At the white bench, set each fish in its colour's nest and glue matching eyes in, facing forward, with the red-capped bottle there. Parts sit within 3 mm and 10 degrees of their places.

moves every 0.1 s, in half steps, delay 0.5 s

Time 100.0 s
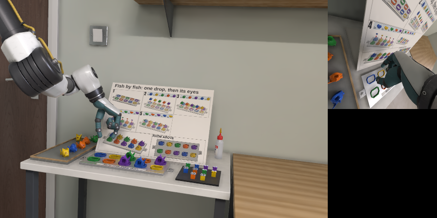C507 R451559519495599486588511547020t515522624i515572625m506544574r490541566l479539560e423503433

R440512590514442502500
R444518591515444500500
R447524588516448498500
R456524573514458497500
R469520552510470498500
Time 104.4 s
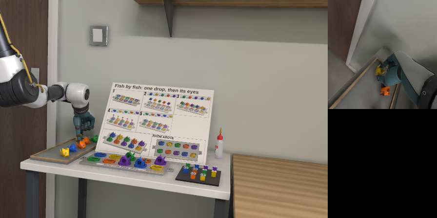C507 R416573559500600500497500600011t515529624i515564626m507544569r491540561l480539555e397516459

R524462447487546510500
R532472435483554508500
R537478429483556504500t502512497r500501499l500501499
R539486428484558502500
R543490429485558500500
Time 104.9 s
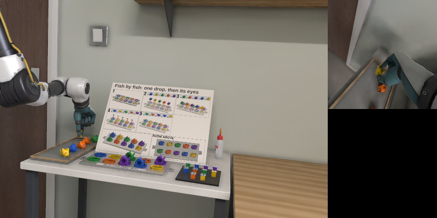C507 R417567557498600498503502600011t515529624i515564626m507544564r490541557l479539552e399516456

R546494433488560497500
R551496437490560493500
R555500443492558492500
R559502447493558491500
R562504450496558490500
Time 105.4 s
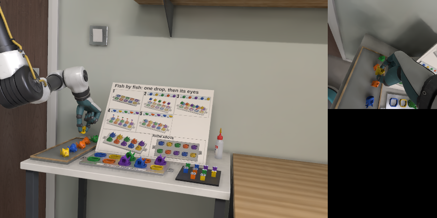C507 R425560541489599489546515587011t515529624i515564626m507545563r490542556l478541551e406513445

R562504452499560487500
R560504456502558486500
R557506457504558484500
R554508460506558485500
R549512462508556486500
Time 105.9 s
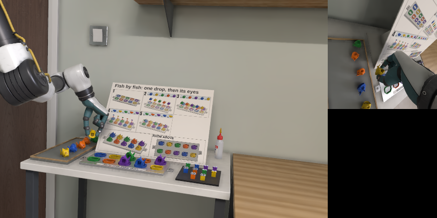C507 R438560525487598487584518551011t515529624i515564626m507545563r490542556l478541551e413509438

R536518472509544489500
R524524480508534491500
R511524489505520493500
R502520496
R497510501
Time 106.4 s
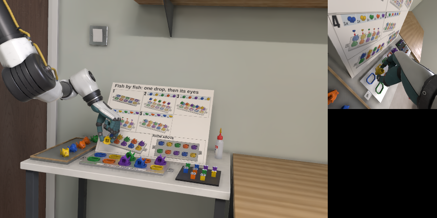C507 R453562514493600494599507508011t515529624i515564626m507545563r490542556l478541551e418506435

hold
hold
hold
hold
hold
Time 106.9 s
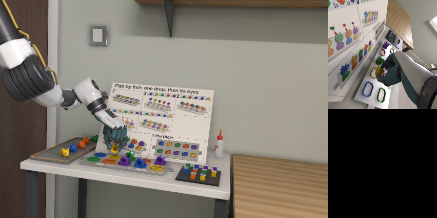C507 R461568509500600501597500477011t515529624i515564626m507545563r490542556l478541551e416507436

R498498504
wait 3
R497504503
R497510503
R497512503502498501500
R497508501
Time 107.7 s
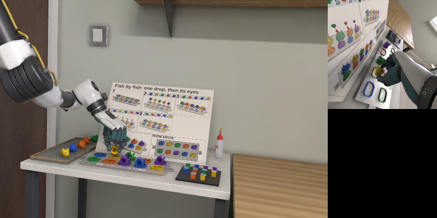C507 R461569509500600501597500477011t515529624i515564626m507545563r490542556l478541551e416508436

R498504499
R498502499
R499500497
R497498497
R497500497
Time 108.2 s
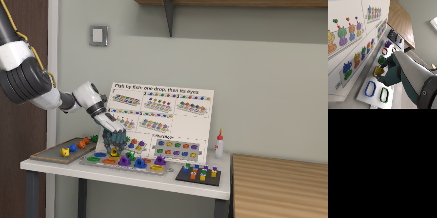C507 R460571509500600502598500478011t515529624i515564626m507545563r490542556l478541551e415508437

hold
R497502501
R499502502t500509498i501491498l500501500
R499502502t500503499i500497499l500501500
Rt500499500i500501500l500499500
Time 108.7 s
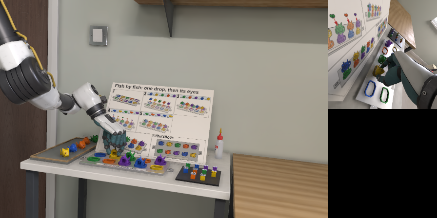C507 R460572509500600502598501478011t515529624i515564626m507545563r490542556l478541551e414508436

Rt500497500i500504500l500499500
Rt500496500i500506500
Rt500495500i500509500m500499505r500500503l501499503
Ri500510501m500499506r500499504
Rt500498500i499510501m500500506r500498507l501499506
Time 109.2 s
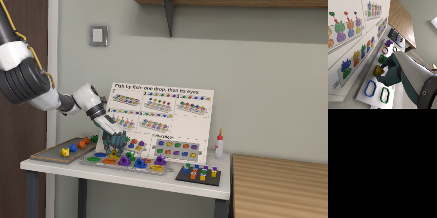C507 R460572509500600502598500478012t515527625i515564626m507545563r490542556l478542551e414509436

Ri499511501m499500506r500499504
Rt500501500i499511501m499500505r500500504
Ri500499500m500499504r500500502l500500502
Ri500496500m500500502r500499503l500500502
Ri500495500r500500502
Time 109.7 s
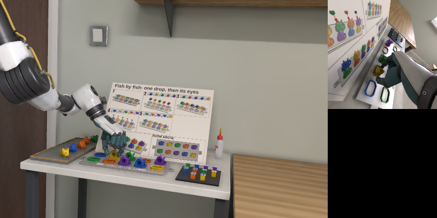C507 R460573509500600502598501478019t515522625i516566624m507544568r490542559l479540553e414509436

Rm500500501r500500502
R497492501l500500501
R497484501
R495470507501496498500
R486454513499490497500
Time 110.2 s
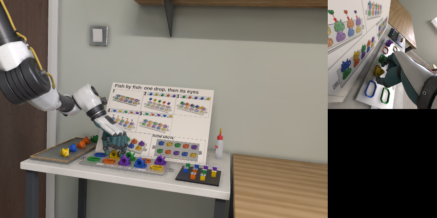C507 R460573509500600502598501478021t515522625i515573625m506543573r490540565l478539558e414509436

R469448528498482495500
R446454545500472496500
R429468555501468498500
R419482559502468501500
R418492561501470503500
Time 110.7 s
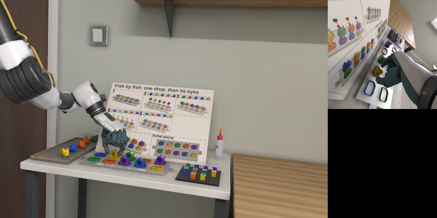C507 R460570509500600502598500479020t515522625i515572626m506543574r490541566l478539559e415508436

R418496561503470503500
R422500567503468503500
R430504572501466503500
R444510581497464501500
R460514585496464500500
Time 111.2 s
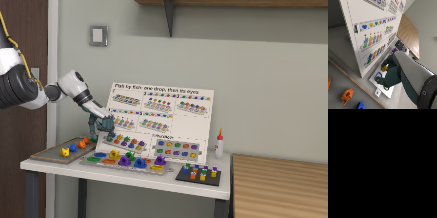C507 R444561521502600503600498504020t515522625i515572626m506543574r490541566l478539560e405513438

R475516574496468498500
R487512555497478497500
R493506532499486497500
R496500514500494500500
hold
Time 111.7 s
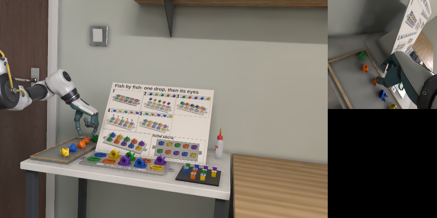C507 R427563539499600502594500533020t515522625i515572625m506543574r490541566l478539560e388519450

hold
hold
hold
hold
R499498497
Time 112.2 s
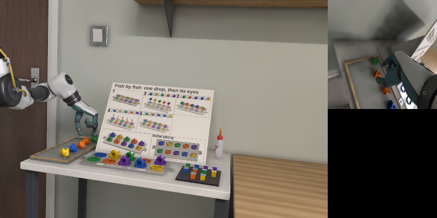C507 R425565550500600500588500547020t515522625i515572625m506543574r490541566l478539560e385518459

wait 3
R498504499
R499514497
R499526497
R499532497
R498526499
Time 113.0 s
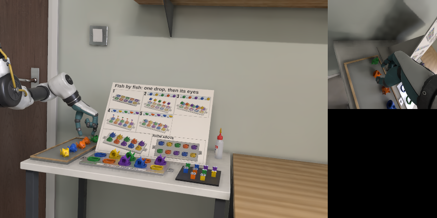C507 R425565549500600500589500546020t515522625i515572626m506543574r490541566l478539560e385518459

R498518499
hold
hold
hold
Rt500505500i500495500
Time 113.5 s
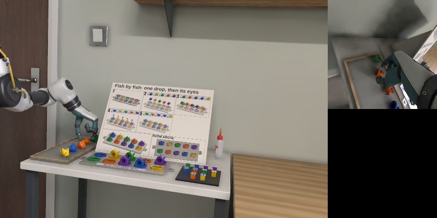C507 R425571549500600500589500546020t515522625i515572625m506543574r490541566l478539560e385518459

hold
Rt500505500i500494500
Rt500505500i500494500
Rt500505500i500494500
Rt500503499i500497499
Rt500507498i501493498m500500498r500500498l501500499
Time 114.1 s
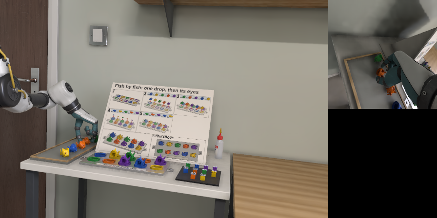C507 R425573549500600500589500546017t515524625i515570626m506543574r490541566l478539560e385518459

Rt501511496i502489496m500500497r500500497l501500497
Rt501512497i502489497
Rt501513497i502488497m500500497r500500497
Rm500500497r500500497l501500498
Rt501512497m500500497l501500498
Rm500500497r500500497l500500498
R500496500m500500497l500500498
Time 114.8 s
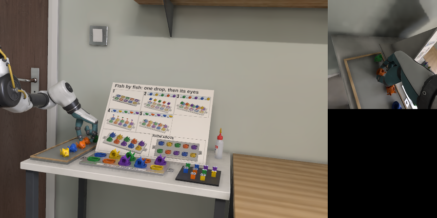C507 R425573549500600500589500546011t515528624i515565625m506543573r490541565l479539558e385518459

R498488499m500500497r499500497l500500498
R498476499500498500500
R498464495497490501500m500500497r500501497l500501498
R499456491493480501500
R503460484488464502500
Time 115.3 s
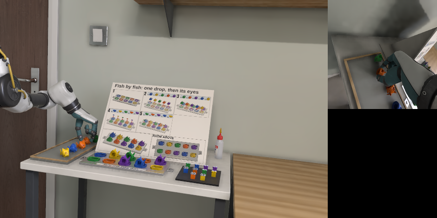C507 R425573549500600500589500546011t515529624i516565626m507544568r491540561l479539555e385518459

R505470478484452502500m500501499r499501499l500501499
R505480472481444503500
R505484472480442502500
R507488468480440500500r500502499
R510490467480440500500
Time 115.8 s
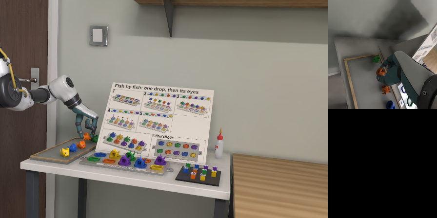C507 R425567548499600498585502552011t515529624i516565626m507544564r490541557l479540552e386518457

R512494466480440500500
R514494467480440500500
R517496466482440501500
R519498465481440503500
R522500464483440504500
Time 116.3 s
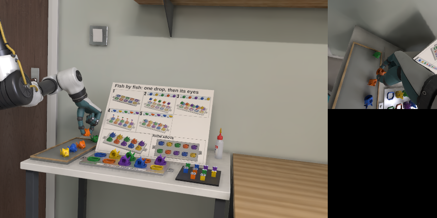C507 R427562541503598482552514584011t515529624i516565626m507545563r490542556l478541551e398516450

R522500464482440506500
R525502463483440508500
R527502462485442511500
R531502459486442513500
R531500457487440514500
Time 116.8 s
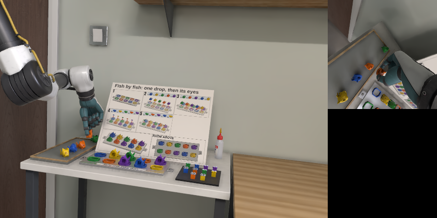C507 R432561531515594470503530596011t515529624i516565626m507545563r490543556l478541551e414510444

R533498453490442518500
R534498449495442522500
R537498448498446525500
R537498448502450527500
R537496448508458527500
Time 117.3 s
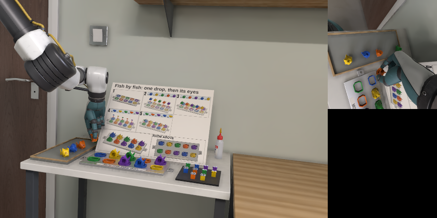C507 R439562522524592468458540581011t515529624i516565626m507545563r490543556l478541551e430498441

R535496448513464530500
R534498451519470528500
R530502456524476525500
R521510466522484520500
R513518475518490514500
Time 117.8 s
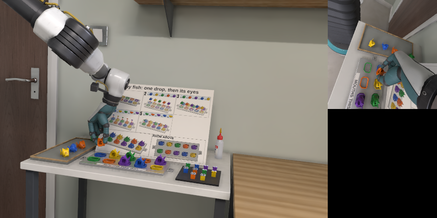C507 R449563509521595477415530544011t515529624i516565626m507545563r490543556l478541551e444482440

R504522486511494509500
R500520496t502512497
R497510501
hold
hold
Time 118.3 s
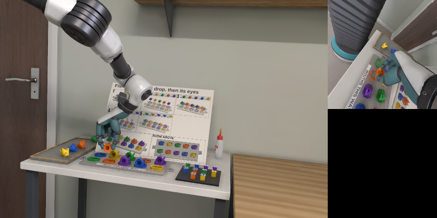C507 R457564498504600496403504524011t515529624i516565626m507545563r490543556l478541551e450470439

hold
hold
hold
hold
hold
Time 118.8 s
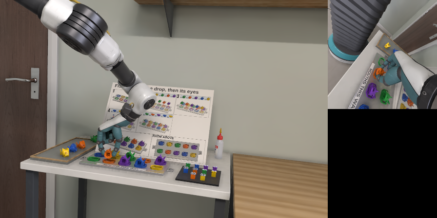C507 R458569496499600501402499521011t516529624i516565626m507545563r490543556l478541551e448475439

R496502505503498499500
R497508507503496499500
R497510507
R498508504
R498504499
hold
R497498497
R495498496
R497500497
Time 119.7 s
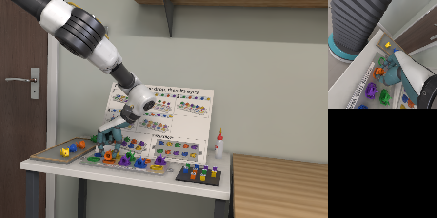C507 R458570497500600503402499520011t516529625i516565626m507545563r490543556l478541551e446478440

R498500499
R498502499
R497502501t501509498i501491498
Rt500503499i500497499
Rt500499500i500501500
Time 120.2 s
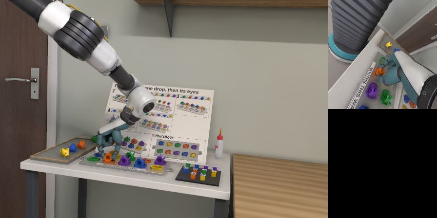C507 R458572497500600503402499520011t516529625i516565626m507545563r490543556l478541551e446479440

Rt500497500i500503500
Rt500495500i500505500
Rt499494500i500506500m500499505r500498504l500500503
Rt499496500i500503500m500500506l500499503
Rm500501507r500498507l501498506
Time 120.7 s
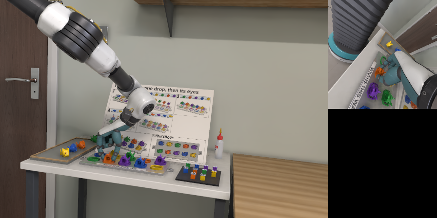C507 R458572497500600503402499520012t516529625i515566626m507545563r490543556l478541551e445480440

Rm500500506l500499504
Rm500499505r500500502l500500503
Rm500500502r500500502l500500502
Rm500500502r500500502
hold
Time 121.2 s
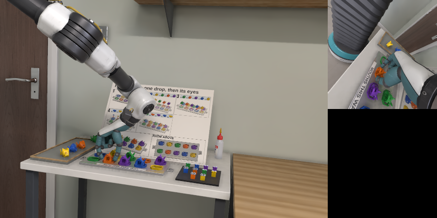C507 R458573497500600503402499520020t516523625i515572626m507544565r490542557l478541552e445480440

Rr500500502l501500501
R498492499
R497482501r500499501
R491468505500496500500l500499501
R484456513498490499500
R468452523497482501500
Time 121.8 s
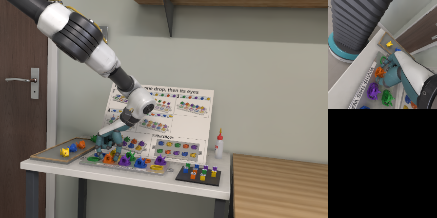C507 R458573497500600503402499520021t515522625i515572626m507544574r490541564l478540558e445480440

R447458538497474503500
R428470548497470503500
R417484552498472504500
R411494551498476504500
R412498549499480502500
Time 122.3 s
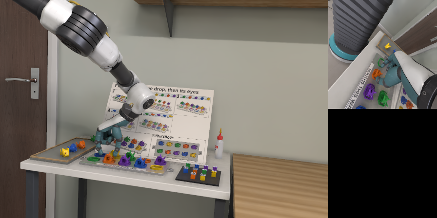C507 R457568498500600502401500517021t515522625i515572626m507544574r490540566l479539560e448475439

R412502549500484500500
R418508550502488496500
R432512543502492496500
R452512532500496496500
R473508517
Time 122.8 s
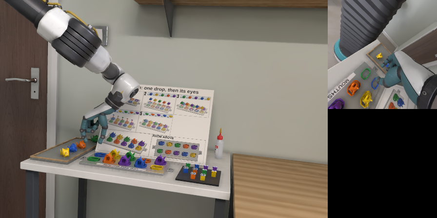C507 R442562507497600500400497496021t515522625i515572626m507544574r490540566l478539560e442485444

R489504506
hold
hold
hold
R498504499
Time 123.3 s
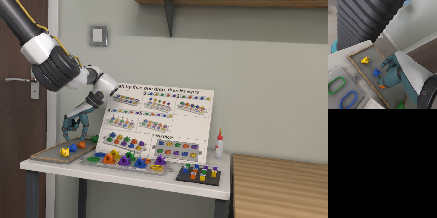C507 R421564520499600500401499484021t515522625i515572626m507544574r490540566l478539560e427501452

R498514499
R498526499
R499532497
R498526499
R498516499501498498500
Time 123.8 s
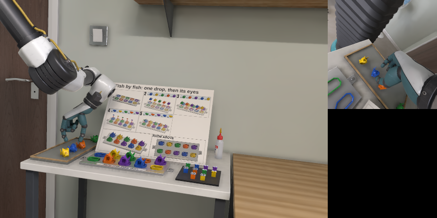C507 R420565521500600500401500484021t515522625i515572626m507544574r490540566l478539560e425502453

R498506499
hold
hold
Rt500506500i500494500
hold
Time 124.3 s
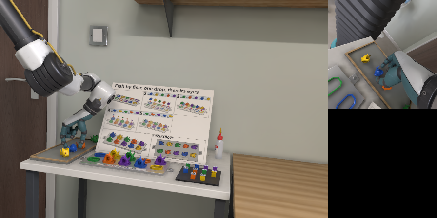C507 R420571520499600500401499484021t515522625i515572626m507544574r490540566l478539560e422505455

Ri500494500
Rt500505500i500494500
Rt500505500i500494500
Rt500503499i500495499
Rt500507498i501492497m500500498r500501498l501501498
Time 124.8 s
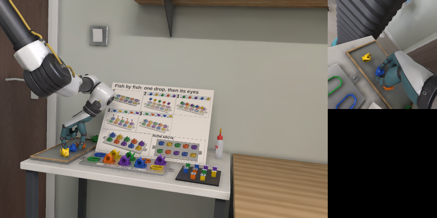C507 R420573520500600500401500483020t515523625i515571626m507544574r490540566l478539560e421505455

Rt501512496i502488495m500500497r500500497
Ri502489496l501501497
Rt501514497i502489497m500500497r500500497l501500497
Rt501513497m500500497r500500497
Rm500500497r500500497l500500498
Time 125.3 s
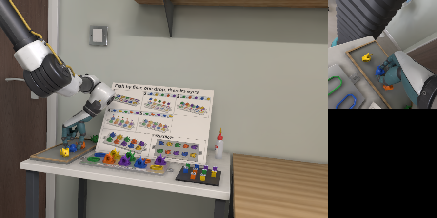C507 R420572520500600500401500483012t515527625i515565626m507544574r490540566l478539560e421505455

Rt501512497i501487497m500500497r500500497l500500498
hold
R497492501m500500497r500501497l500501498
R497482501
R498470499497504497500m500500497l500501498
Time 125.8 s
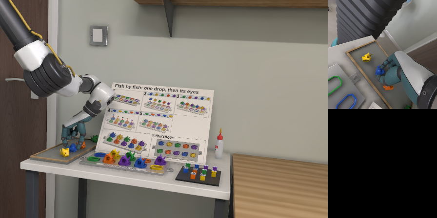C507 R420573520500600500401500483011t515529624i516564625m507544570r490540562l479539556e421505455

R500460500492512492500
R502462501486524487500m500501498r499501499l500501499
R506472501479536482500
R508484501477544477500
R510488502476550475500r500501499
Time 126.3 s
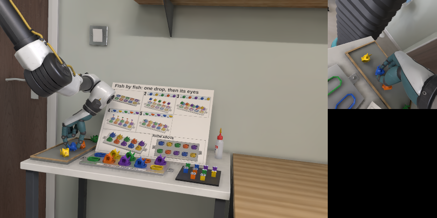C507 R420571520500600500401500483011t515529624i515564626m507544566r490541558l479541553e422505455

R508492501476552475500
R511494500479554474500
R512494498480554474500
R514494497483556473500
R514496497485556474500
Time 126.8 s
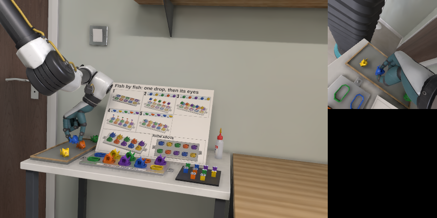C507 R422564520511598485401512506011t515529624i515564626m507545563r490542557l478542552e424503453

R514496497485556474500
R514496497487556475500
R516496498489556476500
R516496498491558475500
R517496496493558475500
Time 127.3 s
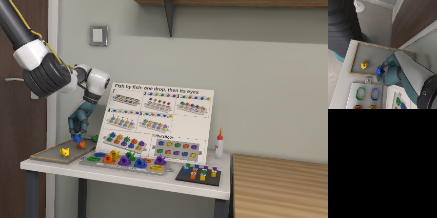C507 R426563519519589458422540549011t515529624i515564626m507545563r490542556l478542551e422505453

R515496495496558474500
R517496496498556475500
R517496496498558475500
R518496494499558476500
R516496494502556475500
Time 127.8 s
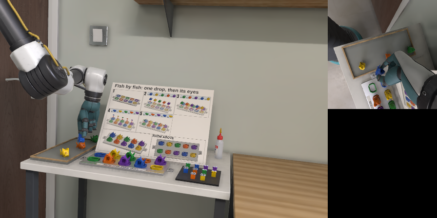C507 R430562518511580441465558573011t515529624i515564626m507545563r490542556l478542551e419506452

R518496494505556474500
R518496494506558475500
R518496494508558475500
R516496494508558475500
R516496494511556474500
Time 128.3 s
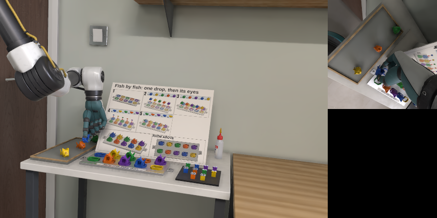C507 R435562516497578438517562577011t515529624i515564626m507545563r490542556l478542551e418507450

R516496494513556475500
R517498492515556474500
R515498491517554475500
R512498492519554476500
R512498492521554476500
